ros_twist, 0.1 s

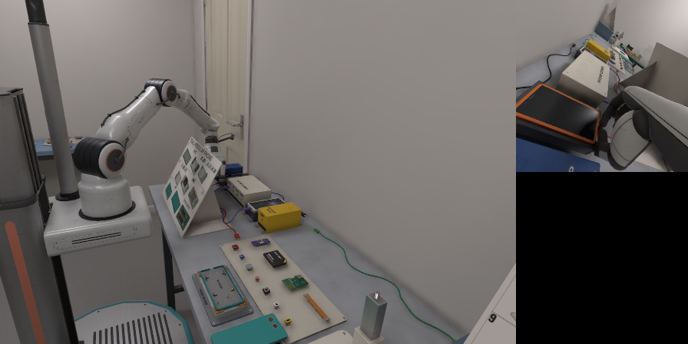R 554 308 30, 0 -5 -100, -18 -98 5, 0, tips 22 53 155, 27 80 157, 9 64 89, -15 61 79, -31 59 72. Base. Camera 96 -1029 590, 42 84 -33, 90 -44 4

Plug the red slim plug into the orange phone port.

twist: {linear: {x: 0.000, y: 0.000, z: 0.000}, angular: {x: 0.00, y: 0.00, z: 0.00}}
gripper: {position: 0.000}
thumb: {thumb_x: -0.019, thumb_y: -0.070, thumb_z: 0.020}
index: {index_x: -0.007, index_y: 0.070, index_z: 0.030}
middle: {middle_x: 0.000, middle_y: 0.000, middle_z: 0.000}
ring: {ring_x: 0.000, ring_y: 0.000, ring_z: 0.000}
little: {little_x: 0.000, little_y: 0.000, little_z: 0.000}
cmd_vel: {linear: {x: 0.000, y: 0.000}, angular: {z: 0.00}}
